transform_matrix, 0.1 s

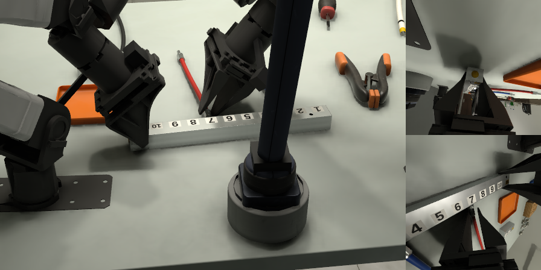R 215 62 23, -6 61 -79, -12 78 61, 18. L 165 166 17, 8 -62 -78, 99 13 0, 30. Camera -638 103 578, 82 -3 -58, -4 -100 -1
right matrix: -0.991 -0.115 -0.064 0.215 -0.130 0.781 0.611 0.062 -0.020 0.614 -0.789 0.023; gripper: 0.018
left matrix: -0.101 0.991 0.082 0.165 0.776 0.130 -0.618 0.166 -0.623 0.002 -0.782 0.017; gripper: 0.030

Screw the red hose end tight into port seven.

right matrix: -0.992 -0.093 -0.091 0.214 -0.129 0.609 0.782 0.059 -0.017 0.787 -0.616 0.020
left matrix: -0.102 0.991 0.082 0.165 0.775 0.131 -0.618 0.166 -0.623 0.001 -0.782 0.017; gripper: 0.020
